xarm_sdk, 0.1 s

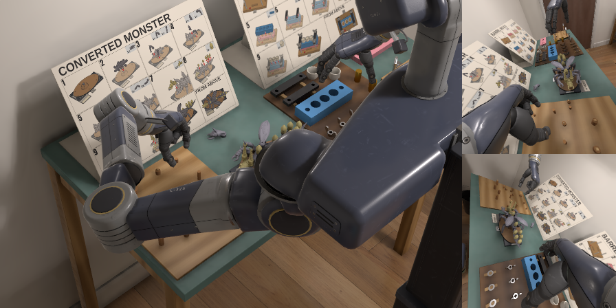R 408 -318 167, 0 0 -100, 71 71 0, 96, tips 15 -12 123, 21 105 124, 4 106 126, -13 107 122, -28 105 102. L 518 100 118, -24 -10 -97, -37 93 0, 29, tips 15 -16 124, 15 -77 126, 6 -44 74, -10 -40 66, -21 -39 60. Base. Camera -402 787 1345, 50 -46 -73, -66 -75 1
right.set_servo_cartesian([407.9, -318.3, 167.1, 180.0, 0.2, 134.9])
right.set_gripper_position(850)
right.move_thumb(14.7, -12.3, 122.9)
right.move_index(20.8, 105.4, 124.0)
right.move_middle(3.9, 105.9, 125.6)
right.move_ring(-12.8, 107.1, 121.6)
right.move_little(-28.2, 104.5, 102.1)
left.set_servo_cartesian([518.3, 100.2, 117.9, -179.8, -15.1, -158.3])
left.set_gripper_position(257)
left.move_thumb(15.2, -16.3, 124.3)
left.move_index(15.1, -77.0, 125.8)
left.move_middle(6.2, -43.7, 73.9)
left.move_ring(-10.1, -40.0, 65.8)
left.move_little(-21.4, -38.9, 59.7)
base.move(0.0, 0.0, 0.0)

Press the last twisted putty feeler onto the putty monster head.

finish()
